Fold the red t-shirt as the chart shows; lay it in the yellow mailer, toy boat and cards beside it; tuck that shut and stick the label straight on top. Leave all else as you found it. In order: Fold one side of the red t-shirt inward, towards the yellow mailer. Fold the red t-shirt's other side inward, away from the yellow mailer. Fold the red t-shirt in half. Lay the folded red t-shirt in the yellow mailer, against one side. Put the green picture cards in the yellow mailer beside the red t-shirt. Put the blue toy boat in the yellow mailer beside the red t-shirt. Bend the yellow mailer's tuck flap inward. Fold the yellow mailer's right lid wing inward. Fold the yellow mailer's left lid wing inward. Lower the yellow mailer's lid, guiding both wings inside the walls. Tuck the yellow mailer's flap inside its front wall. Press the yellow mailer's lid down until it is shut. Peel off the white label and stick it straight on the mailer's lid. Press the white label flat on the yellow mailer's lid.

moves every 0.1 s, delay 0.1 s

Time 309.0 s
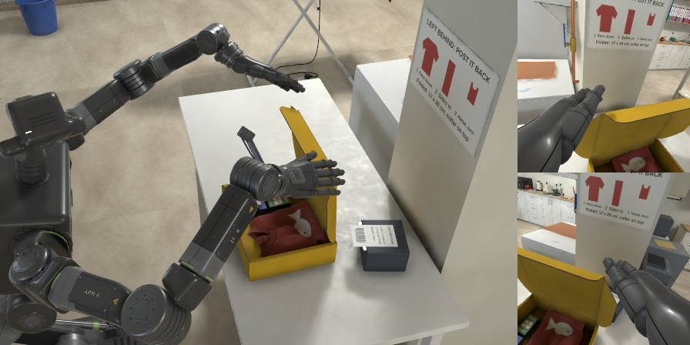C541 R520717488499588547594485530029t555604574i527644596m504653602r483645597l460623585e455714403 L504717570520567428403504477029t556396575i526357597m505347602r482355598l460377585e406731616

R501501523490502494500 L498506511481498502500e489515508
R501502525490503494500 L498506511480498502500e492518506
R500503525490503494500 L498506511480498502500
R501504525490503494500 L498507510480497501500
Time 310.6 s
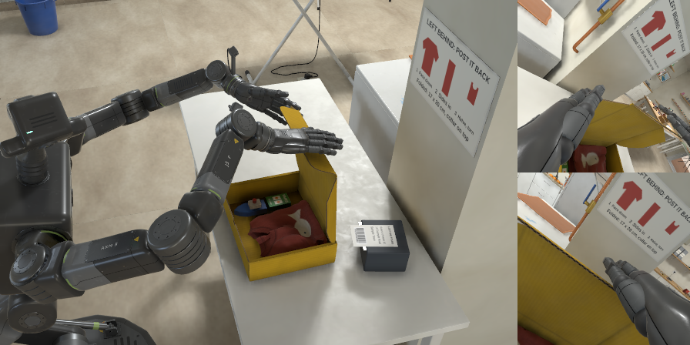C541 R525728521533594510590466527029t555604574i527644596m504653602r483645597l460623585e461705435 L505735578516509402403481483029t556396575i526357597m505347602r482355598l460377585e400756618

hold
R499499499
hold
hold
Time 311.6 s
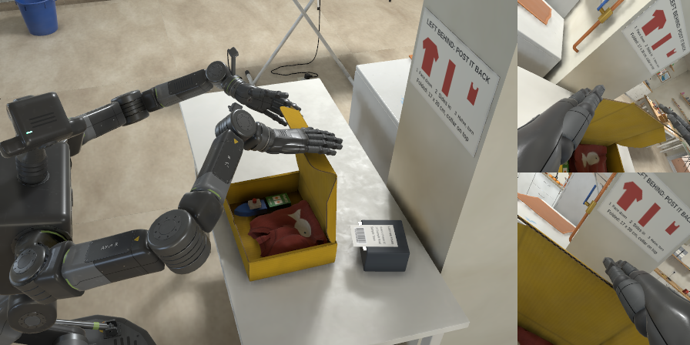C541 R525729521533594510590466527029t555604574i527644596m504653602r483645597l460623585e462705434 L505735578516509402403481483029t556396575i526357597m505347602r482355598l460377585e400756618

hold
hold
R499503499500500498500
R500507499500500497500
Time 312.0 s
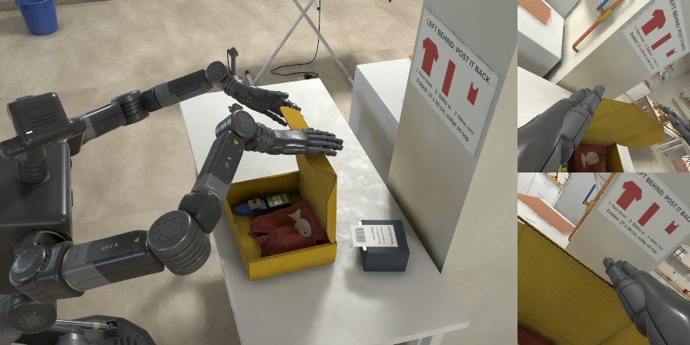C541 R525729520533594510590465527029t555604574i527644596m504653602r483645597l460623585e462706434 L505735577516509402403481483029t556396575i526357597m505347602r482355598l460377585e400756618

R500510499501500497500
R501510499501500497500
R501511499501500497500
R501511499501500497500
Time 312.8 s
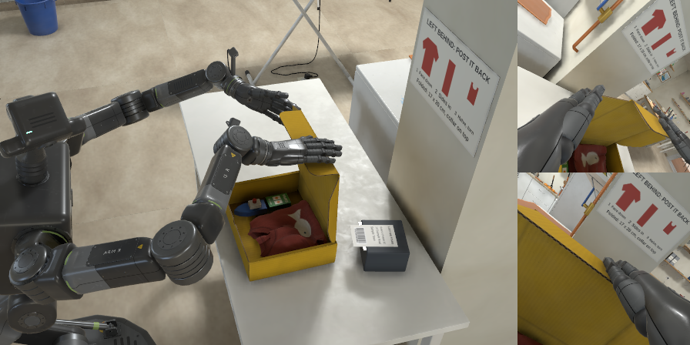C541 R527736521541590513587457526029t556604574i527644596m504653602r483645597l460623585e463710431 L505735577516509402403481483029t556396575i526357597m505347602r482355598l460377585e400756618

R502506499500500498500e501501501
R503507499
R503507499500501499500t500499501l500499501
R503508500
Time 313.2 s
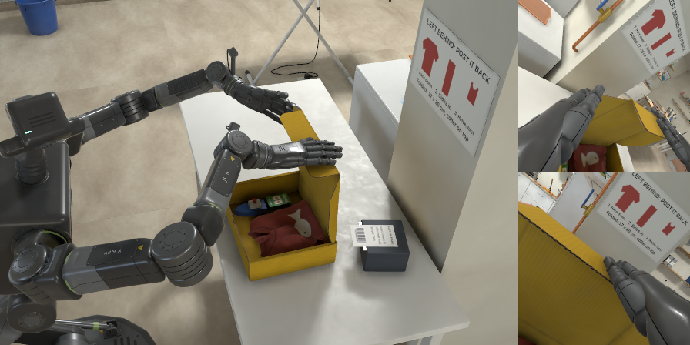C541 R528738521544589513585454525029t555605573i527644596m504653602r483645597l461624583e463711431 L505735577516509402403481483029t556396575i526357597m505347602r482355598l460377585e400756618

R504508500500500500500
R504509499500500500500t500499502l499497503
R504510499t499499503
R504511499l499497504
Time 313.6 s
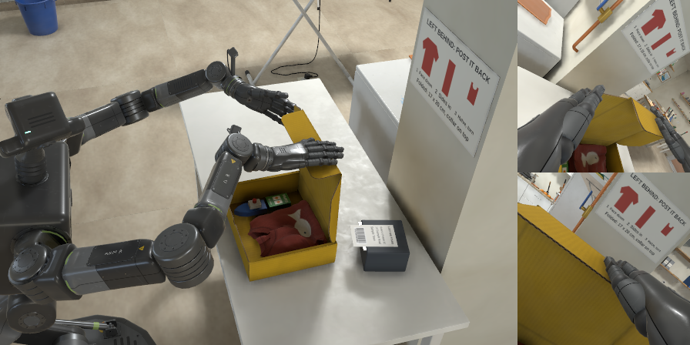C541 R529738521546588514584452525029t555605573i527644596m504653602r483645597l460625582e464712431 L505735577516509402403481483029t556396575i526357597m505347602r482355598l460377585e400756618

R504512499t500498504l500496505
R504513499l500495506
Rt501497504i500499501l500495506
Rt502497504r499499501
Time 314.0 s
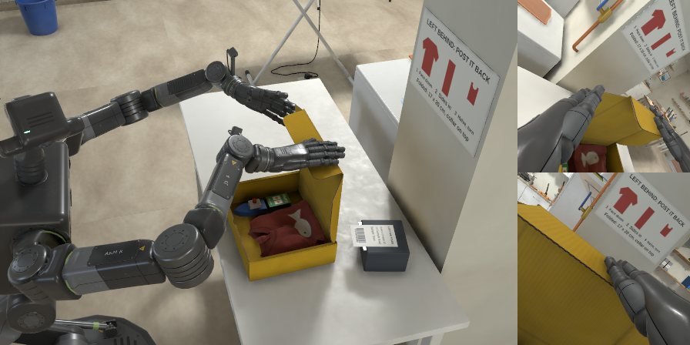C541 R530739522548587514583450525028t555605572i527644596m504653602r483646597l460626582e464713432 L505735577516509402403481483029t556396575i526357597m505347602r482355598l460377585e400756618

Rl500494507
R501512498t501496505i500499502
Rt502496505l500493508
Rr500499501
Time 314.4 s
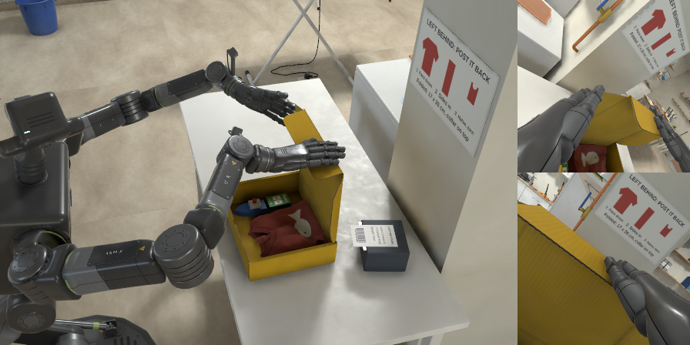C541 R530739522548587514583450525029t555605573i527645596m504653602r482645597l460625582e464713432 L505735577516509402403481483029t556396575i526357597m505347602r482355598l460377585e400756618

Rt500496506l500492509
Rr500499501l500492509
Rr500499501l500491510
Rt503496506l500491510 L500499497
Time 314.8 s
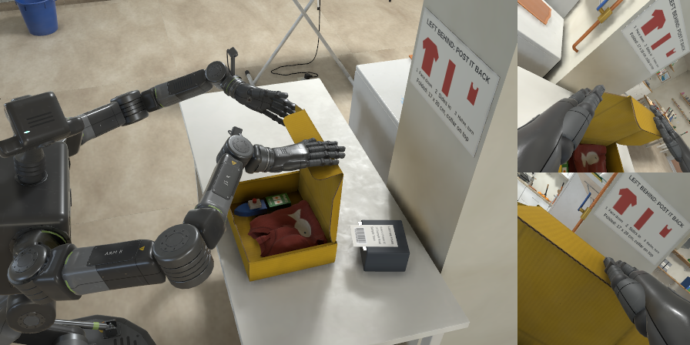C541 R530739522548586515583450525030t555604574i527644596m504653602r482644598l460625583e464713432 L505735577516509402403481483029t556396575i526357597m505347602r482355598l460377585e400756618

Ri500498502r500501500l500491510 L499499493
Rl500491509 L498499491e496497503
Rt501496505l500492508 L497499490
Rt501496506r500499501 L495499491
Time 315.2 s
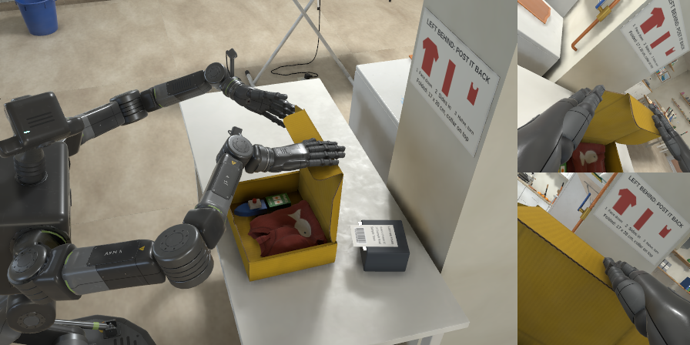C541 R530738522548586514583450525029t555604574i527643598m504653602r482646597l460624584e464713432 L504734575516509402403481482030t556396575i526356596m505347602r482355597l460377585e399755618

Ri499500500r500498502l500490510 L493500491i501501501
Rt502496505 L492500491
Rt502496505r500500499 L492500491i501502502
Ri500500499l501490510 L492499491i501502503m499501501
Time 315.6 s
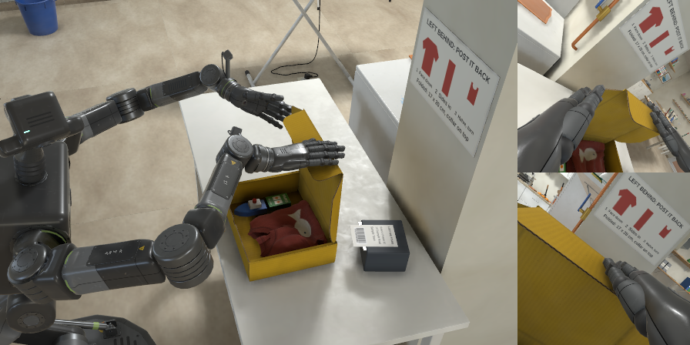C541 R530738522548586514583449525029t555604575i526643597m504653602r482644599l459624584e464713432 L501735573517510402404482481031t556396575i527355595m505346601r482354596l460377585e396756620

L492499490r501502502
Rl501489510 L492500490i501503504m499502502
Rt503496504 L493500489
Rl501489511 L493500488r501502503
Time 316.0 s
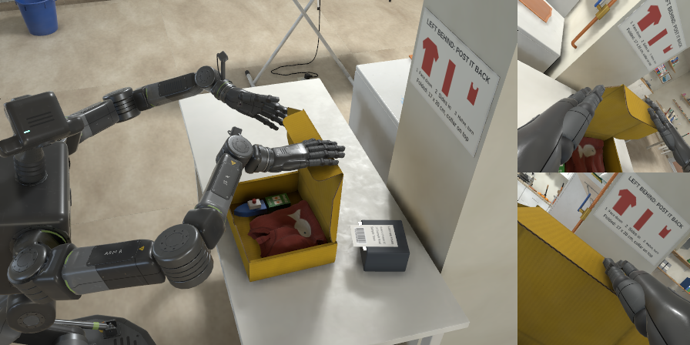C541 R530738522549586514583449525029t555604575i526643597m504653602r482644597l460623584e464713432 L498735571518510402404482481031t556396575i527355595m504346601r482355596l460377585e393756621

L494500488
Rl501489511 L495500487i500503504m500502502
Rt503496503 L495500487i500504504r501502502
L495500486i500504505r501503502
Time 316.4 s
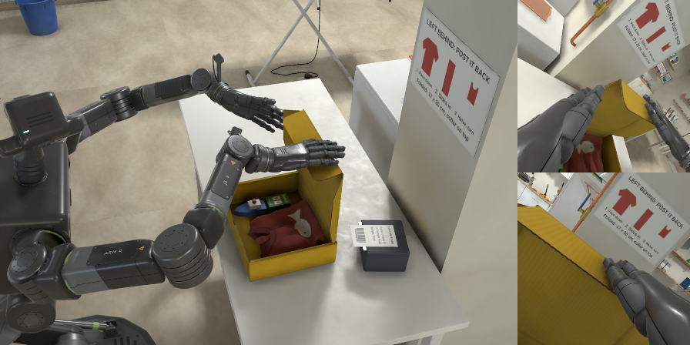C541 R530738522549586514583449525030t555604575i526643597m504653602r482645597l460624584e464713432 L495735568518510402404481480030t556396575i527356596m504347602r482355597l460377585e391756622

Rt502497503l501488511 L496500486i500504504m499502502r501502502
L497499487
Rt503497503 L497499487i500502502m500502502r501502502
Rt502498503 L497499488m500502502r501500500
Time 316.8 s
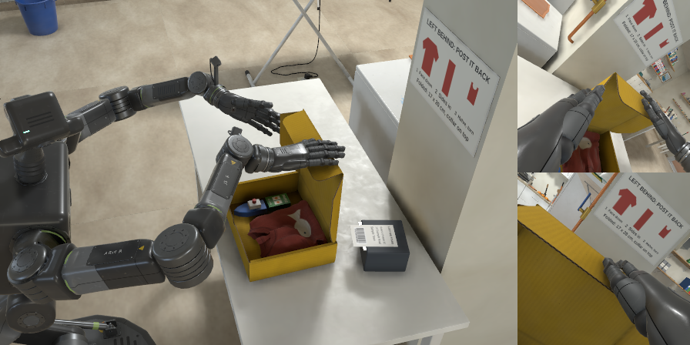C541 R530738522549586514583449525030t556603575i526643597m504653602r482645597l460623584e464713432 L494735564517510402404481481028t556396575i527358598m504348603r483357599l460377585e391756623

Rl500488511 L497500488
Rt501498503 L498500488i500501501m500502503r501500500
L498500487r499499499
Rl500487512 L499499487m500502503
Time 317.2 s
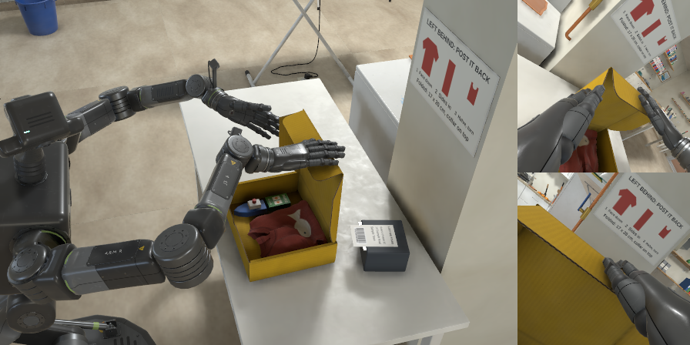C541 R530738522549586514583449525030t555604575i526643597m504653602r482645597l460623585e464713432 L493735561517509402403481481029t556396575i527357598m504346601r483357599l460377585e390756623

L500500487i500501501m500502503
Rt503497503 L500500487
L500500487i500501500m500502503
Rl500487512 L501500489m500504504
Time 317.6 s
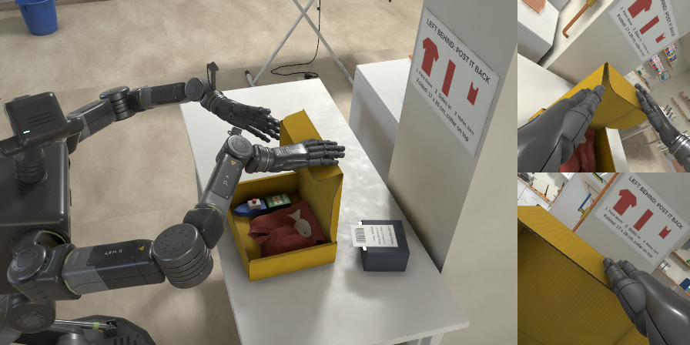C541 R530738522549586514582449525030t555603575i526643597m504653602r482645597l460623585e464713432 L492735557517510402403482481030t556396575i527358598m504345600r482356598l460377585e391755623

Rt503497502 Lm500505505
hold
Li500499500m500504504
Rt505497502 Lm500504505
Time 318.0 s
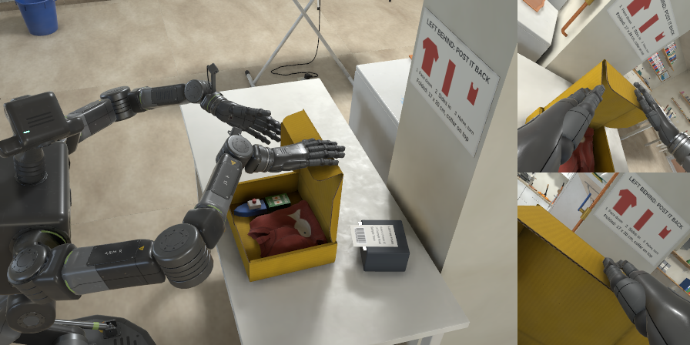C541 R530738522549586514582449525030t556603574i526643597m504653602r482645597l460623585e464713432 L492735556517510402403482481030t556396575i527358598m504345600r482356598l460377585e391755622

Rt500499503 Li500499499
Rt503498502 Lm500505506
Rt500498503
Rt498499503
Rl500486513
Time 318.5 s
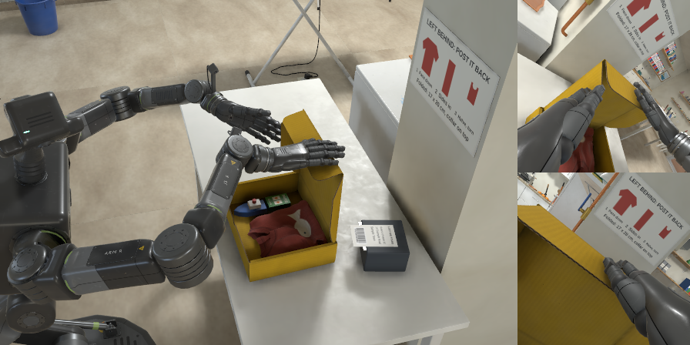C541 R530739522549586514582449525029t555604574i526643597m504653602r482645597l459623585e464713432 L492735556517510402403482481030t556396575i527357597m504346601r482356598l460377585e392755622

Rt499499503 L500499498m500505506
R501512499t497499503l501486513 L499499503500502500500
R501511498t497499503 L498500509500503499500
R501509498500501507500t495500503 L498500514499504499500m500504503
R501508498 L499500515499504499500m501503503
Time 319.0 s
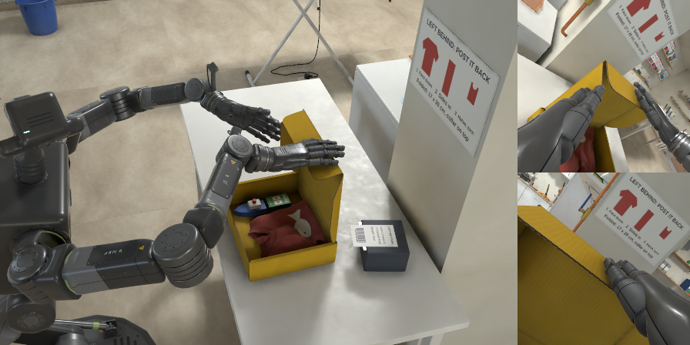C541 R530738522549586513582450526029t554604575i526643597m504653602r482645597l459623585e464712432 L492735558516510402403482483029t556396575i527357597m504347603r482356598l460377585e391756622

R500506498500501507500l502487511 L501500515499504499500m501504503
R499503498499501507500t497499502 L503500514500504498500m500502502
R497498497499501509500 L505499515500505498500
R496493497499501510500t498500501l502490509 L505498514499505498500m501499499
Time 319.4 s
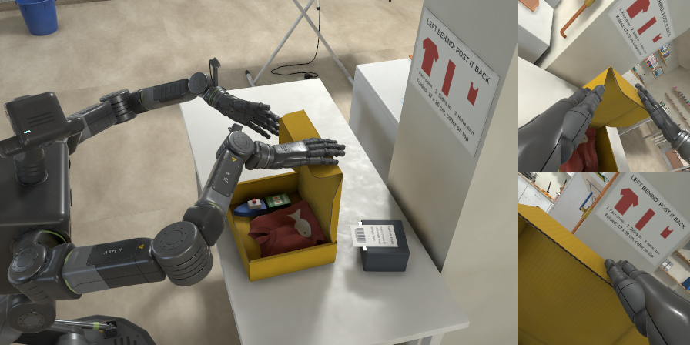C541 R530737521545588512584453526029t551604576i526643597m504653602r482645597l459619589e463711433 L492735565510508401402484488027t556396575i527357597m504351606r482356598l460377585e392759621

R495486497499500511500t500500501l502490508e496487506 L505497512499504498500m501499499e508500496
R493478496498500512500l502491507 L505498509499504498500m501498498
R492473493499500512500t500500499l501496503 L504496507499503498500m500498498
R492471489500500511500t502500498l500505496 L502497504499503498500m499498498
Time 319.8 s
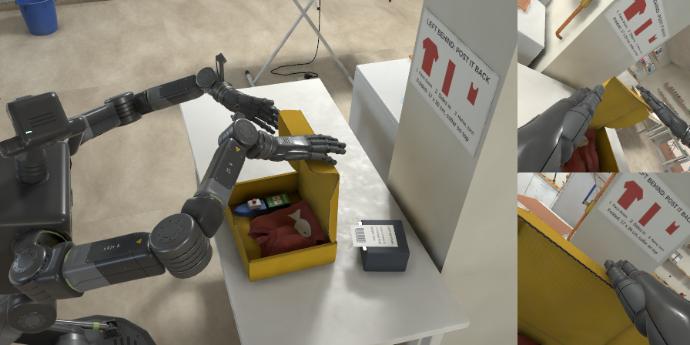C541 R527731520533594509590466527029t551604577i526643597m504653602r482645597l462609597e462705435 L494735570505507400401486495028t556396575i527357597m505349604r482356598l460377585e395759620

R495476479505498511500t504500498l499512490 L500497502500502498500m499498498
R498480469511496512500l499511490 L500498500500502499500
R501484458514495513500t503500499l499507493 L500498499500502499500
R501485452515495513500e496511459 L500498498499502499500
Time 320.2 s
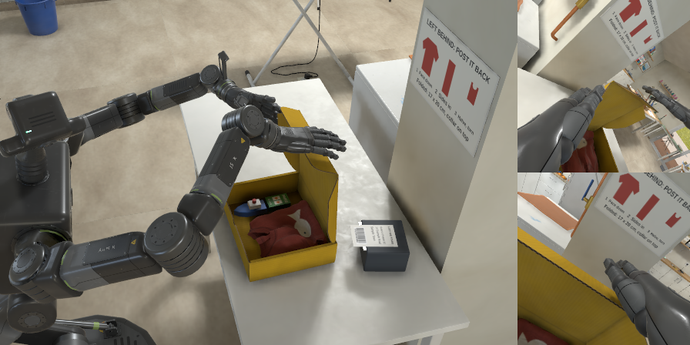C541 R525722512518597519593477528029t555604575i526643597m504653602r482645597l461621587e461706425 L495734571502506400401488498029t556396575i527357597m504347602r482356598l460377585e397759619

R501486451514495512500 L499498499499501498500
R501488455514496512500 L498498500499501498500
R501492464515496512500 L498498500
R501495474515496513500 L499498500500501500500
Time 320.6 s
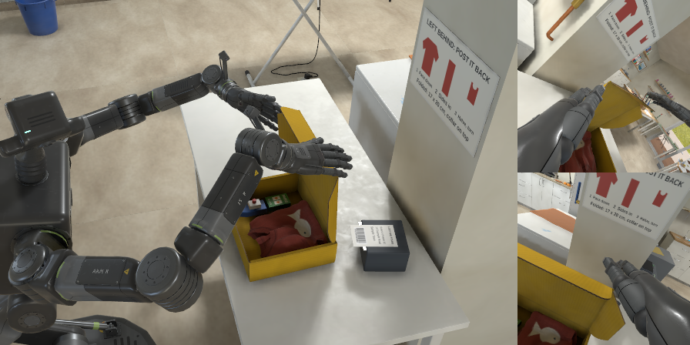C541 R525717495500593538594487530029t556604574i526643597m504653602r482645597l461622586e458711411 L494733571500505400400491500029t556396575i527357597m504347602r482356598l460377585e397760618

R501498480514497513500 L500498499
R500499482514497513500 L500498499
R500499483515498513500 L499498499
R500499483515498513500 L499498499
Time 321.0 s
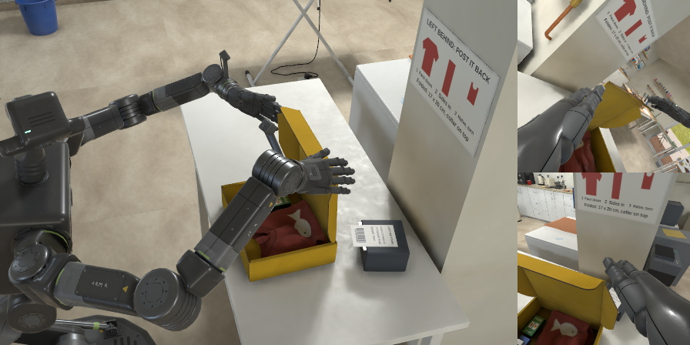C541 R525716487483582555594498533029t556604574i526643597m504653602r482645597l461622586e458717407 L495733571499505400400490500029t556396575i527357597m504347602r482356598l460377585e398759618

R500500483514498512500 L499498498
R499501484514498512500 L499498499
R499503486515497513500 L499497499
R499504487515497513500
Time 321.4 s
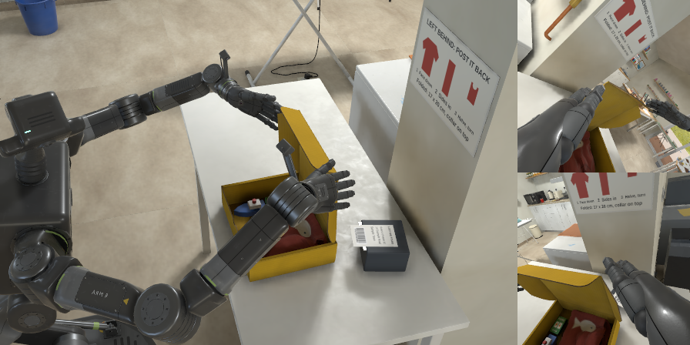C541 R525715482468565569593507536029t556604574i526643597m504653602r482645597l461622586e458723404 L495732571499505400400490500029t556396575i527357597m504347602r482356598l460377585e398759618

R499506489515497512500e499515494 L500498499
R499509491515497511500
R498514495516496510500
R498519499517496509500 L499498499
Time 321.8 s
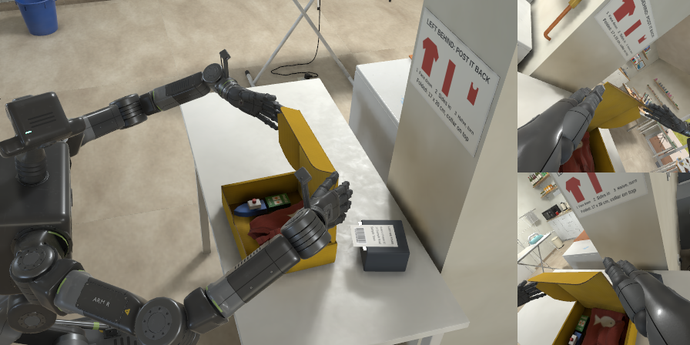C541 R524718478456543579590513543029t556604574i526643597m504653602r482645597l461622586e458731402 L495732571499505400400490500029t556396575i527357597m504347602r482356598l460377585e398759618

R498524503518496508500
R497526505517496507500 L499498499
R497527506517495507500 L499498500
R497524506516496507500
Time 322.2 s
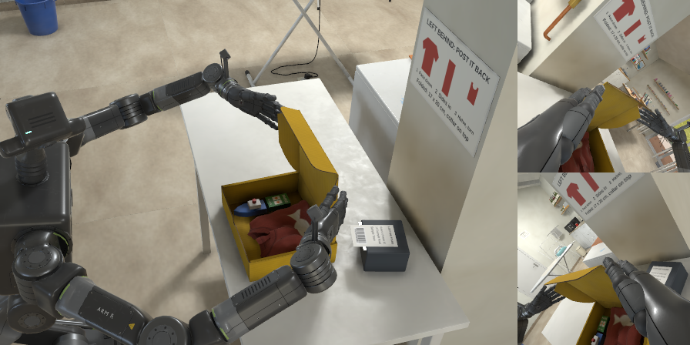C541 R523726479448519583586511551029t556604574i526643597m504653602r482645597l461622586e458744401 L495731570499505400400490500029t556396575i527357597m504347602r482356598l460377585e398759618

R498516504511497505500
R498506501
hold
hold
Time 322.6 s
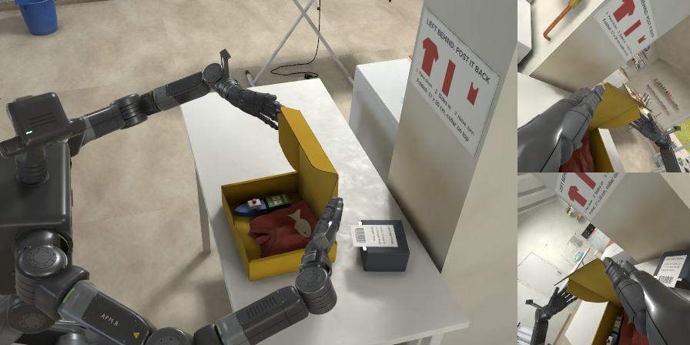C541 R523731480445505583583509555029t556604574i526643597m504653602r482645597l461622586e458749402 L495731570499505400400490500029t556396575i527357597m504347602r482356598l460377585e399759618

hold
hold
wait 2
R498499502 L499499501
hold
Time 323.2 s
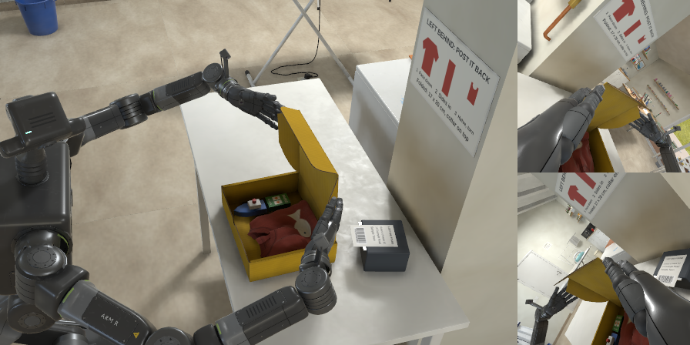C541 R523731481445505583583509555029t556604574i526643597m504653602r482645597l461622586e458749402 L495731571499505400400490500029t556396575i527357597m504347602r482356598l460377585e399759618

hold
hold
R496499500 L497499498
R493499501e498507499 L495499496
R491499501e497509498 L493500495
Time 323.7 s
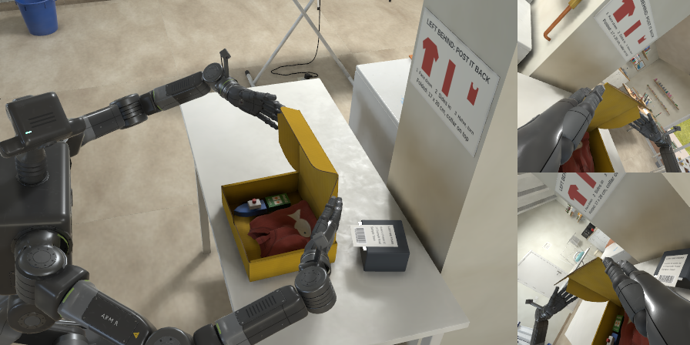C541 R522732481444505583583509555029t556604574i526643597m504653602r482645597l461622586e457750402 L495731570499505400400490500029t556396575i527357597m504347602r482356598l460377585e398759618

R491499501e497509498 L494500495
R491499502 L494500494
R492500503 L495499493
R492499503 L495499493
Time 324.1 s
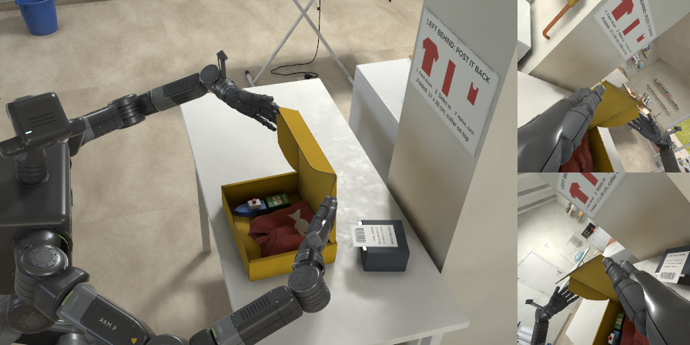C541 R519732482445505583583509555029t556604574i526643597m504653602r482645597l461622586e456753400 L493732568500505400400491500030t556396575i527357597m504346602r482355597l460377585e396760619

R492499504 L496499493
R491499504 L496500492m501501501
R492500505r501500501 L496499491
R493499505 L497499491
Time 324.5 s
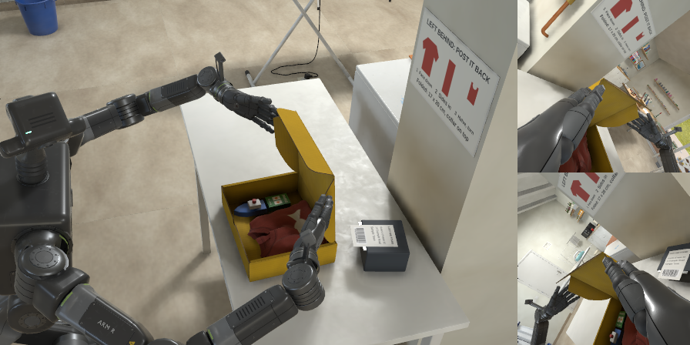C541 R516732483445505583583509554030t556604574i526643597m504654601r482645597l461622586e455754398 L492732566500505400400490500030t556396575i527357597m504345600r482355597l460377585e395760619

R493499506r501499502 L497499491m500502503
R493499507m500498502r500499501 L498499491
R494499508 L499499491m501504504
R494499508m500497503 L499499491m501503503
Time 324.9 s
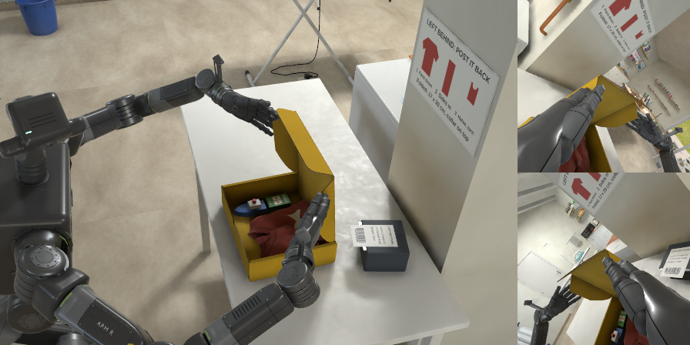C541 R515732485446505584584509554030t556604574i526643597m504655600r483645598l461622586e454754398 L491732563500505400400490499031t556396575i527357597m504344599r482355597l460377585e395761619

R494499508m500497504 L499499491m501503504
L499499493m501504505
L499499495m501506507
Rm501495506
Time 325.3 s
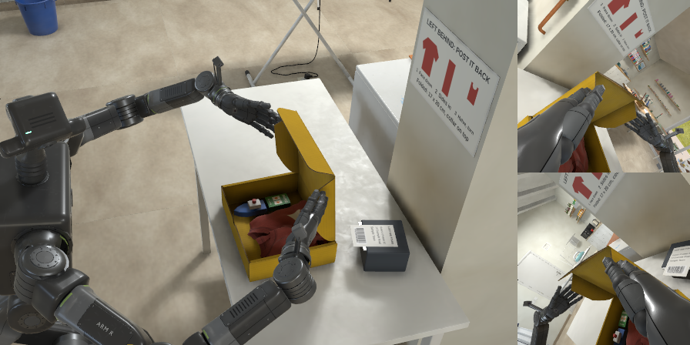C541 R513732487446506584584509553031t556604574i526643597m504656599r483644598l461622586e454754397 L491732561501505400400490498031t556396575i527357597m504344599r482355597l460377585e395761619

hold
Lm501506507
Rm501495506 Lm501506507
Rm501494506
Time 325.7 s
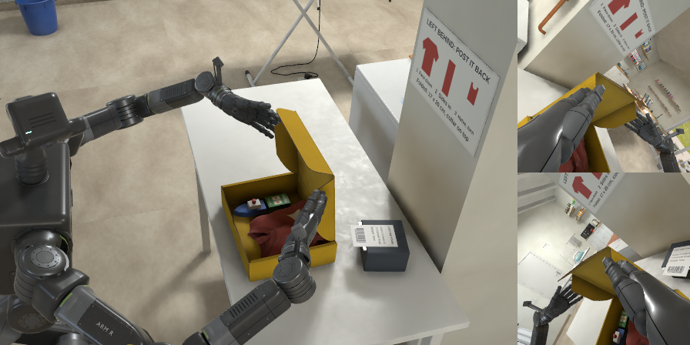C541 R514732487446506584584509553030t556604574i526643597m504655600r483644598l461622586e454754397 L491732561501505400400490498030t556396575i527357597m504345600r482355597l460377585e395761619

Lm501506507
Lm501506506
Rm501495505
Rm501495505
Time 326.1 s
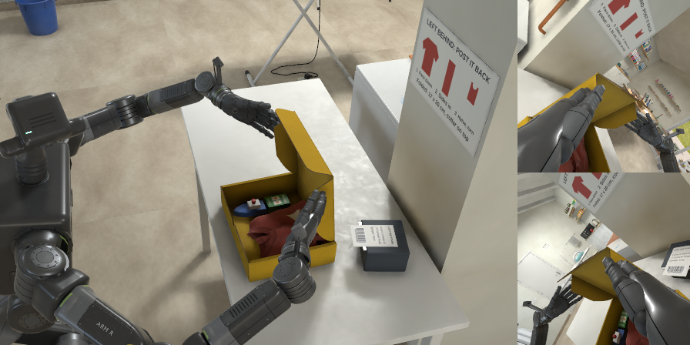C541 R514732487446506584584509553029t556604574i526643597m504653602r483644598l461622586e454754397 L491732561501505400400490498029t556396575i527357597m504347603r482355597l460377585e395761619

Rm501496505 Lm501504504
hold
R497499502m502497504 L498499497
R495501502 L496500496
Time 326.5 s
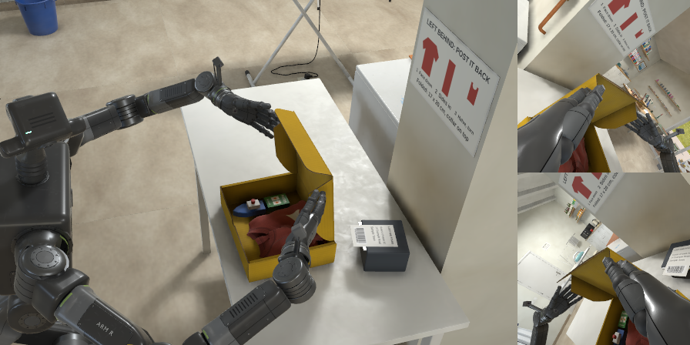C541 R514732487446506584584509553029t556604574i526643597m504652603r483644598l461622586e454754397 L491732561501505400400490498029t556396575i527357597m504348603r482355597l460377585e395761619

R492502501 L493502496m501503504
R489503500 L491503495
R489503499m500497503 L490503495m500504504
R488504499 L489504494m500503503
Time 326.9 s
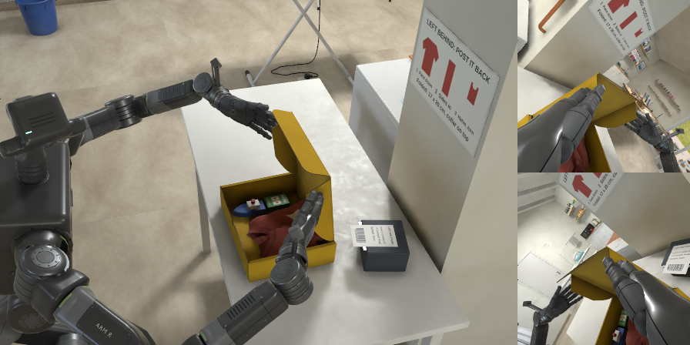C541 R511733487446506584584509553029t556604574i526643597m506653603r483644598l461622586e452755395 L489733560501505400400491498029t556396575i527357597m505347602r482355597l460377585e393762620

R487505498 L488505494e492501503
R486506498m499497503 L487505494m499503503
R486506498 L487505494
R486506498m498497504 L487507495m498504504
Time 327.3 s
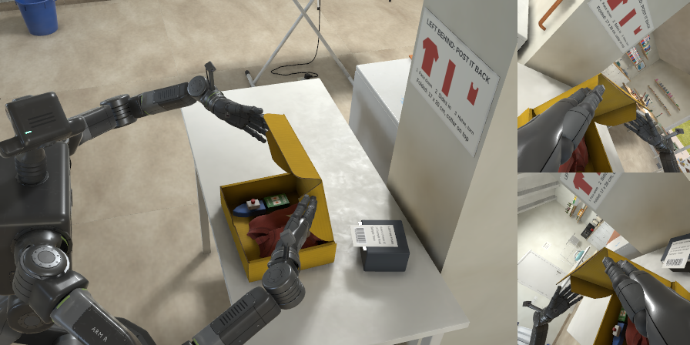C541 R507735485446506584584509553029t556604574i526643597m507653602r483644598l461622586e449757392 L485735559501505400400491498029t556396575i527357597m506346602r482355597l460377585e388762622

R486507498m497497504 L487507495
R486507498 L487507495
R487508498m496497503 L487507494m497504504
R487508498 L488508494m497504505
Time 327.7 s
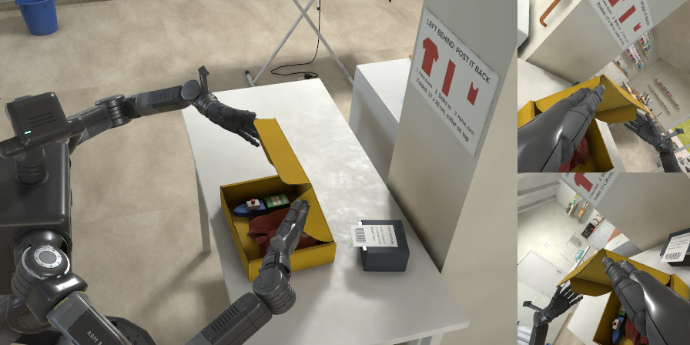C541 R502738484446506584584509553029t556604574i526643597m506654602r483644598l461622586e445758388 L480738557501505400400491499029t556396575i527357597m506347602r482355597l460377585e384763623

R487509498m495497503e493501493 L488508495
R488509498e493501493 L489508495
R489509499e494501494 L490508495m497503504
R490509499 L491508495m498503503
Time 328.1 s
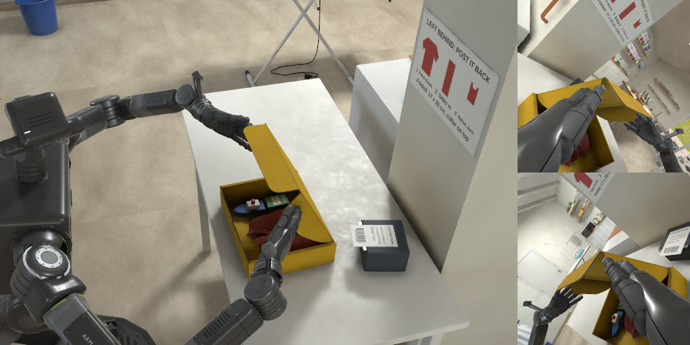C541 R498741483446506584584508553029t556604574i526643597m504653602r483644598l461622586e442759385 L476741556501505400400491498029t556396575i527357597m504347603r482355597l460377585e380764624

R490509499 L491508495
R490508498 L491508496m498505505
R490508499 L491508496m498503502
R493505500 L494505497
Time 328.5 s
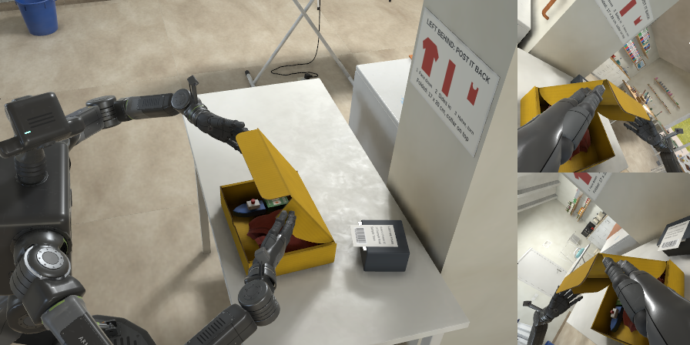C541 R495744482446506584584508554029t556604574i526643597m504653602r483644598l461622586e439759382 L473744555501505400400491499029t556396575i527357597m504348604r482355597l460377585e376765625

Lm498502501
R498501501 Lm499503503
L499500498
hold
Lm499503504
